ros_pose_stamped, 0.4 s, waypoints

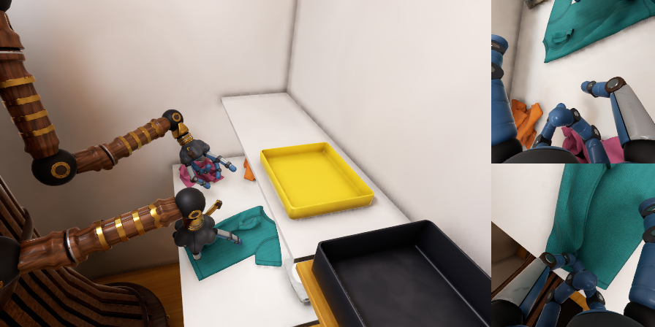R 467 -69 829, 5 22 -97, -21 -95 -22, 0, tips 0 -7 177, 140 0 161, 0 8 178, 26 0 113. L 587 187 895, 39 -48 -79, -77 -64 0, 50, tips 0 35 179, 139 0 161, 0 -35 179, 26 0 113. Camera 395 -660 1615, 30 75 -59, 94 -35 3
right_pose: {position: {x: 0.4673, y: -0.0690, z: 0.8287}, orientation: {x: -0.988, y: 0.109, z: -0.013, w: 0.112}}
right_gripper: {position: 0.0000}
right_thumb: {thumb_x: 0.0000, thumb_y: -0.0074, thumb_z: 0.1771}
right_index: {index_x: 0.1401, index_y: 0.0000, index_z: 0.1605}
right_middle: {middle_x: 0.0002, middle_y: 0.0083, middle_z: 0.1775}
right_ring: {ring_x: 0.0256, ring_y: 0.0000, ring_z: 0.1134}
left_pose: {position: {x: 0.5873, y: 0.1867, z: 0.8953}, orientation: {x: 0.855, y: -0.403, z: 0.294, w: 0.141}}
left_gripper: {position: 0.0503}
left_thumb: {thumb_x: 0.0000, thumb_y: 0.0349, thumb_z: 0.1792}
left_index: {index_x: 0.1394, index_y: 0.0000, index_z: 0.1608}
left_middle: {middle_x: 0.0001, middle_y: -0.0350, middle_z: 0.1788}
left_ring: {ring_x: 0.0258, ring_y: 0.0000, ring_z: 0.1134}

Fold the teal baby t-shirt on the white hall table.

right_pose: {position: {x: 0.4669, y: -0.0721, z: 0.8532}, orientation: {x: -0.988, y: 0.107, z: -0.013, w: 0.114}}
right_gripper: {position: 0.0001}
right_thumb: {thumb_x: 0.0000, thumb_y: -0.0038, thumb_z: 0.1746}
right_index: {index_x: 0.1403, index_y: 0.0000, index_z: 0.1603}
right_middle: {middle_x: 0.0003, middle_y: 0.0051, middle_z: 0.1759}
right_ring: {ring_x: 0.0257, ring_y: 0.0000, ring_z: 0.1139}
left_pose: {position: {x: 0.5873, y: 0.1866, z: 0.8952}, orientation: {x: 0.855, y: -0.403, z: 0.294, w: 0.141}}
left_gripper: {position: 0.0505}
left_index: {index_x: 0.1399, index_y: 0.0000, index_z: 0.1600}
left_middle: {middle_x: 0.0001, middle_y: -0.0353, middle_z: 0.1795}
left_ring: {ring_x: 0.0253, ring_y: 0.0000, ring_z: 0.1134}
